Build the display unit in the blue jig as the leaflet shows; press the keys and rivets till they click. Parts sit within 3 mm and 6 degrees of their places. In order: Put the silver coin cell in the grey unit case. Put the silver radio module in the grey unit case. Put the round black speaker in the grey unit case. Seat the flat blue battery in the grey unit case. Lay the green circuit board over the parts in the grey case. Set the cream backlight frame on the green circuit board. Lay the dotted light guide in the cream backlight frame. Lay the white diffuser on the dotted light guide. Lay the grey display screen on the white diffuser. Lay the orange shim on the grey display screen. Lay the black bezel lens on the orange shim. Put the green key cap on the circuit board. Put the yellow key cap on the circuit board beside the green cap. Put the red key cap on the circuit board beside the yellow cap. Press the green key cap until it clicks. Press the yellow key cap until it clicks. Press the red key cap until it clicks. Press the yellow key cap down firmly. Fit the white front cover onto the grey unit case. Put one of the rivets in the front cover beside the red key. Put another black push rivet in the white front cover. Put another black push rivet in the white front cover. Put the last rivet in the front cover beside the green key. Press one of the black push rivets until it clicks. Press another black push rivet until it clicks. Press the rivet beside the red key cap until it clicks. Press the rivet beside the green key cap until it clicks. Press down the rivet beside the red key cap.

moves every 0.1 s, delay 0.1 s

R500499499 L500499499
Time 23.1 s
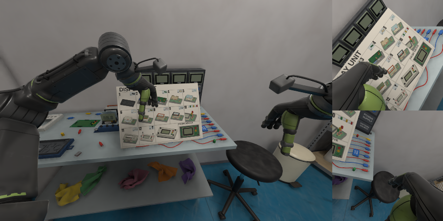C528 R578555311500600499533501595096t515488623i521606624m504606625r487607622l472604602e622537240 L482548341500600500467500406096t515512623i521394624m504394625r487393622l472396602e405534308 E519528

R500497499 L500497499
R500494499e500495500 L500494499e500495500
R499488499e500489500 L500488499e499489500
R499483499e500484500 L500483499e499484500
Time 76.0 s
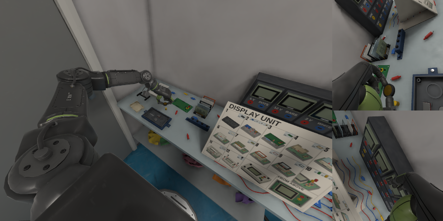C547 R646556302495594466513534593096t515488623i521606624m504606625r487607622l472604602e616531233 L496626376504600507400504500013t517472607i518435608m506455564r490458558l478459553e416555329 E533547

L489515465501485500500
L491521467500487500500
L493527474500491500500
L496528484
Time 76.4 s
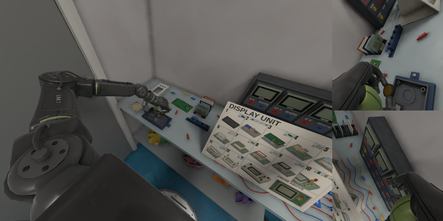C547 R646555302495594466513534593096t515488623i521606624m504606625r487607622l472604602e616531234 L492635364502600509402504481013t517472607i518435608m506455564r490458558l478459553e408555324 E533547

L498523492e506504504
L499512497
hold
L499499498
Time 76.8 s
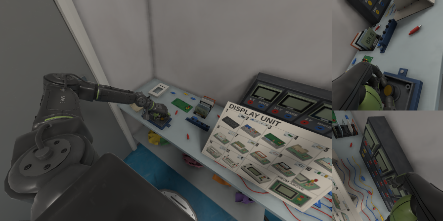C547 R646556302495594466513534593096t515488623i521606624m504606625r487607622l472604602e616531233 L492642362502600508402504481013t517472607i518435608m506455564r490458558l478459553e409556325 E533547

hold
L500499499499500499500
L500500499497500499500
L499501499495499498500
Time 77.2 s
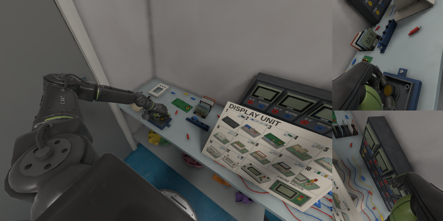C547 R646556302495594466513534593096t515488623i521606624m504606625r487607622l472604602e616531234 L492642362503600507402504481013t517472607i518435608m506455564r490458558l478459553e409556325 E533547

L499502500493499497500
L499502500492500496500
L500502499493500496500
L500501499495500497500
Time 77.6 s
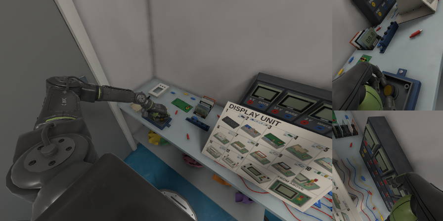C547 R646556302495594466513534593096t515488623i521606624m504606625r487607622l472604602e616531233 L492644361508600496402507480013t517472607i518435608m506455564r490458558l478459553e409559325 E533547

L500502499
L500503499
L500502499500500500500
L500501500
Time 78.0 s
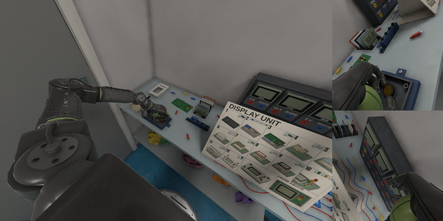C547 R646556302495594466513534593096t515488623i521606624m504606625r487607622l472604602e616531234 L492645361510599493403508479012t517472606i518435608m506455564r490458558l478459553e410561325 E533547

L500501501
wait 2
L499500500
L499499500t500498499i500503499
Lt500499500i500501500
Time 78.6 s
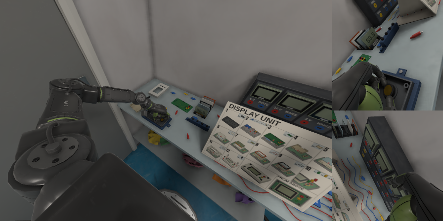C547 R646556302495594466513534593096t515488623i521606624m504606625r487607622l472604602e616531234 L492645362510599493402508479012t518472606i518435608m506455564r490458558l478459553e410561325 E533547

Lt500501500i500499500
Lt500504500i500497500
Li500496500
Li500497500
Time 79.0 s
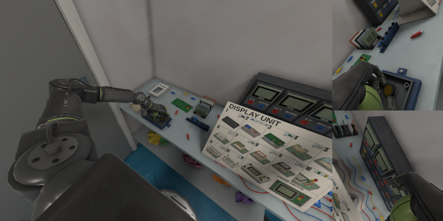C547 R646556302495594466513534593096t515488623i521606624m504606625r487607622l472604602e616531234 L492645362510599493403508479016t518474607i518433608m506455564r490458558l478459553e410561325 E533547

hold
hold
L500498499
L500492499
L500485499t499500500m500500502r500501502l500500501
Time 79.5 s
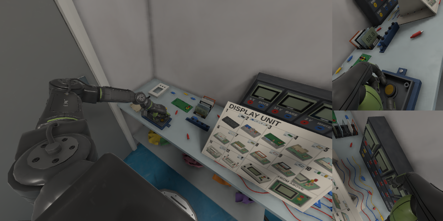C547 R646556302495594466513534593096t515488623i521606624m504606625r487607622l472604602e616531233 L492645362510599493402508479019t518476607i518431608m506455564r490458558l478459553e410561325 E533547

L500479499m500501505
L500478499m500501507r500503504l501502503
L500486499m500500506l501502503
Li499500499m500500505r500502503l501502503
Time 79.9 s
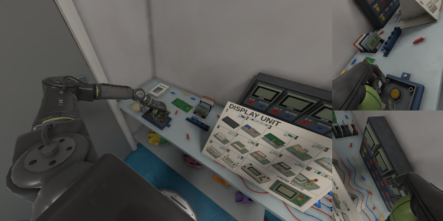C547 R646556302495594466513534593096t515488623i521606624m504606625r487607622l472604602e616531233 L492637362510599493402508479018t517476607i518431608m506456569r490460560l478460554e408558324 E533547

L500499499r500500502l500500502
Lr500500502l500500502
hold
Lr500499501l500500502
Lr500499501
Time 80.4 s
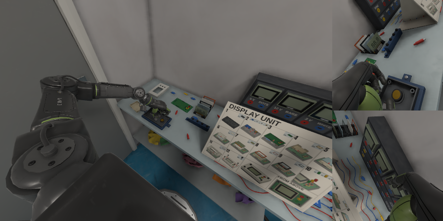C547 R646556302495594466513534593096t515488623i521606624m504606625r487607622l472604602e616531234 L492636362510599493402508479018t517476607i517431608m506457574r490461564l478462559e407558324 E533547

L501498498r500499501
Lr500499501
hold
L500499499r500500501
hold
Rm500499500
Ri498500500m500485500r500492501l500499501
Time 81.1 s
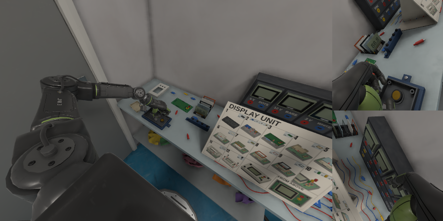C547 R646556302495594466513534593096t515488623i521606624m504606625r487607622l472604602e616531233 L492636362510599493402508479018t517476607i517431608m506457574r490460566l478462559e408558324 E533547

Ri496500500m500453485r500462496l502480507
Ri495500500m501444465r502437471l505448499
Rm502457453r502445450l507437471
Ri498500500m502481463r502472451l505457452
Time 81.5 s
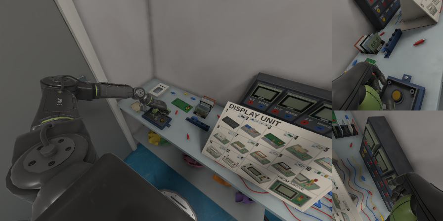C547 R646556302495594466513534593074t515488623i516605624m505549593r489545596l476553601e616531233 L492636362510599493402508479018t517476607i517431608m506457574r490460566l478462559e408558324 E533547

Rr501495472
Rl501500484
Rr500501497l501500498
Rr500500498l501500498 L500493499t501495500i501505500
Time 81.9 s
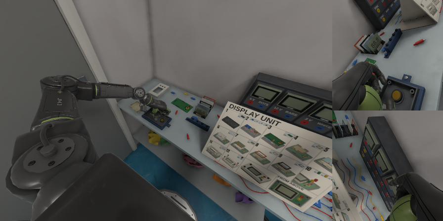C547 R646556302495594466513534593072t515488623i516605624m506543575r490540568l479538563e616531233 L492636362510599493402508479018t517476607i517431608m506457574r490460566l478462559e408558324 E533547

Rl500501497 L500483499
L502473494498500500500t500498500i500501500
L506467485496499500500t500498499i500501499m500500499r500499499l501499499e494487497
L511471473493499500500t500499500i500501500m500500501r500499500l500499500
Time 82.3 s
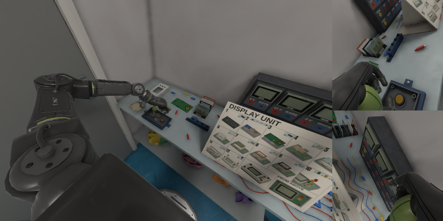C547 R646556302495594466513534593072t515488623i516605624m506543575r490540566l479539560e616531233 L493626359510599490403507479013t517472606i517434607m506457574r490460566l479461559e405554322 E533547

L516485462489499501500t499501499m499500500
L519495454487498501500t500499499i501505499m500500497r500500497l500500498
L519498453487498501500t500499500i500501500m500499500r500501500l500500501
L519498453487498501500t500496499i500502499m500500499r500500499l501500499
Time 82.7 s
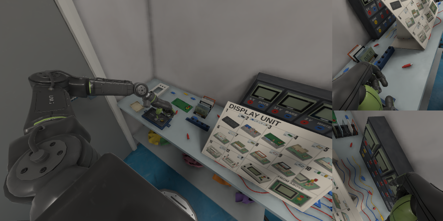C547 R646556302495594466513534593072t515488623i516605624m506543575r490540566l479539560e616531234 L501622340509596473403502475010t517471606i518437607m506456572r490460564l478461558e406553323 E533547

L519498453487498500500t500500501i499498501m500500502r500500502l500500502
L519497453487498500500e512499509
L518497453486498501500l500500501e514498510
L518498453486498501500m500500501e516500511
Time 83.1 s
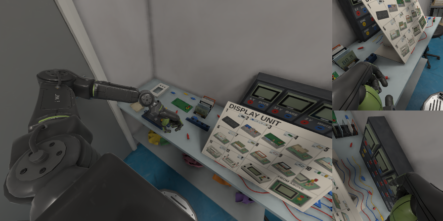C547 R646556302495594466513534593072t515488623i516605624m506543575r490540566l479539560e616531234 L508621322509590457404497473010t517470606i518436608m506457574r490460566l478461560e409553325 E533547

L518499453487498500500
L519498453487498500500
L519498453487498501500
L518498453487498501500
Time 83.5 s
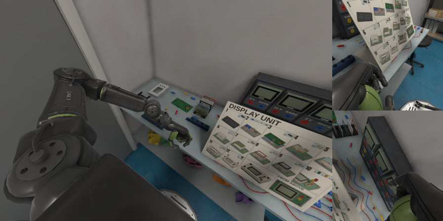C547 R646556302495594466513534593072t515488623i516605624m506543575r490540566l479539560e616531234 L518621298510578438405489472010t517471606i518435608m506457574r490460566l479461560e419554331 E533547

L518498453487498500500
L518498452487497500500
L518498452487497501500
L518498453487498501500
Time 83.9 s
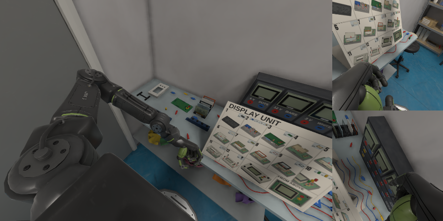C547 R646556302495594466513534593072t515488623i516605624m506543575r490540566l479539560e616531234 L526620276511565424406482471010t517471606i518435608m506457574r490460566l479461560e432560336 E533547

L518499453486498501500
L518499453487497501500
L517499455488497500500
L514499462489498500500
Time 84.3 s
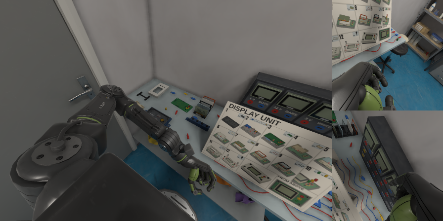C547 R646556302495594466513534593072t515488623i516605624m506543575r490540566l479539560e616531234 L533619258512551415407476473010t517471606i518435608m506457574r490460566l479461560e440574335 E533547

L510499472492498500500
L506499482495499500500
L502500492
hold
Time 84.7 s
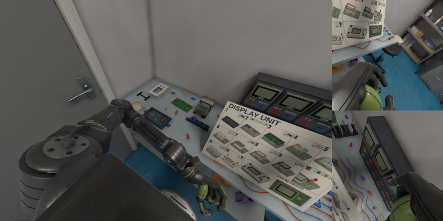C547 R646556302495594466513534593072t515488623i516605624m506543575r490540566l479539560e616531234 L538619247514541410407473474010t517471606i518435608m506457574r490460566l479461560e447589330 E533547

hold
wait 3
L498499500
hold
L498500500
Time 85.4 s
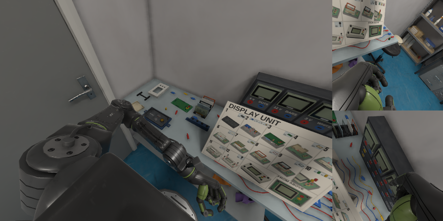C547 R646556302495594466513534593072t515488623i516605624m506543575r490540566l479539560e616531234 L538619247514541410407473474010t517471606i518435608m506457574r490460566l479461560e447589330 E533547

hold
hold
hold
Le496507495
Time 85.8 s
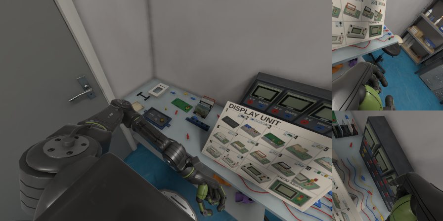C547 R646556302495594466513534593072t515488623i516605624m506543575r490540566l479539560e616531234 L537619247514541410407473474010t517471606i518435608m506457574r490460566l479461560e447589330 E533547

Le490518487
Le487524482
Le487526479
Le488526477
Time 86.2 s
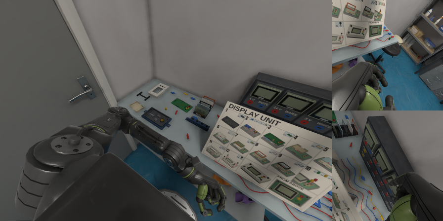C547 R646556302495594466513534593072t515488623i516605624m506543575r490540566l479539560e616531234 L537619247514541410407473474010t517471606i518435608m506457574r490460566l479461560e441599322 E533547

Le489526474
Le491526472
Le492526470
Le494526467
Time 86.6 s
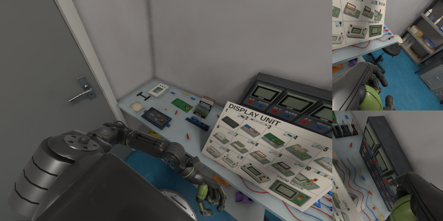C547 R646556302495594466513534593072t515488623i516605624m506543575r490540566l479539560e616531234 L537619247514541410407473474010t517471606i518435608m506457574r490460566l479461560e437610310 E533547

Le496525464
Le499523462
L500499499e501522460
Le504520457
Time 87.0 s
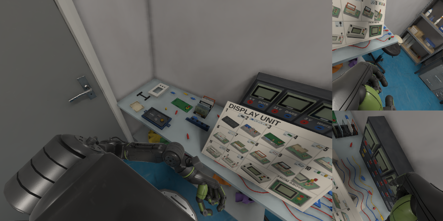C547 R646556302495594466513534593072t515488623i516605624m506543575r490540566l479539560e616531234 L537619247514541410407473474010t517471606i518435608m506457574r490460566l479461560e436621294 E533547

Le506518455
Le508515457
Le506509473
L499499500
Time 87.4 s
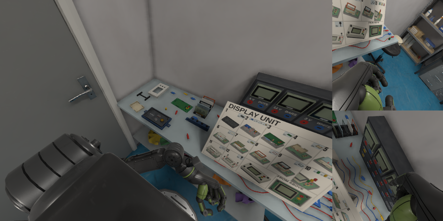C547 R646556302495594466513534593072t515488623i516605624m506543575r490540566l479539560e616531234 L537619247514541410407473474010t517471606i518435608m506457574r490460566l479461560e439627277 E533547

hold
hold
hold
R504501491502497500500t500509501i499491501
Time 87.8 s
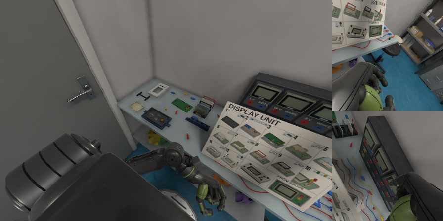C547 R646556302495594466513534593072t515488623i516605624m506543575r490540566l479539560e616531234 L537619247514541410407473474010t517471606i518435608m506457574r490460566l479461560e439627277 E533547

R510503482503493500500t500512501i499489501
R517506473505489501500t500513501i500487501
R521508467506486501500t500512500i500487500 L499499499
R524510463507485501500t500513500i500487500
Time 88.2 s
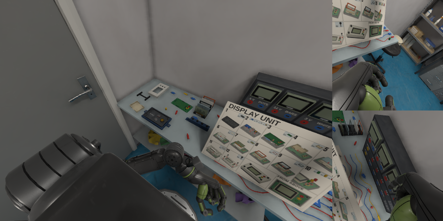C547 R654559292499596473498527596050t515502624i515590625m506543575r490540566l479539560e621535224 L537619247514541410407473474010t517471606i518435608m506457574r490460566l479461560e439627277 E533547

R524510462507485501500t500513500i500488500
R524510461507485501500t500507500i500498500
R524511462507484501500t500515499i501485499m500500498r500500499l500500499
R521514464507484501500t500502500i500495500m500501500r501500500
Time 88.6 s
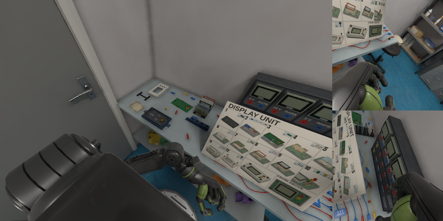C547 R665564276502599484474516595031t515515624i515579625m506543574r490540566l479539560e624540213 L537619248514541410407473474010t517471606i518435608m506457574r490460566l479461560e438627277 E533547

R517519467506484501500t500502500r501500500
R512525471505484501500t500498500m500500501r500500501
R505531474504483501500
R499538478504483501500e503516487
